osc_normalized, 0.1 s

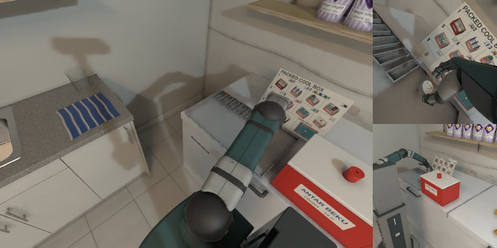R 233 -740 86, 1 0 -100, 19 -98 0, 58, tips 15 10 124, 24 83 126, 6 84 125. Base. Head -41 48. Camera 0 122 865, 51 -43 -74, -65 -76 0

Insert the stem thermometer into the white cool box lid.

[0.000, 0.000, -0.024, 0.000, 0.000, 0.000, -0.21, 0.000, 0.000, 0.000, 0.000, 0.000, 0.000, 0.000, 0.000, 0.000, 0.000, 0.000, 0.000, 0.000, 0.000]
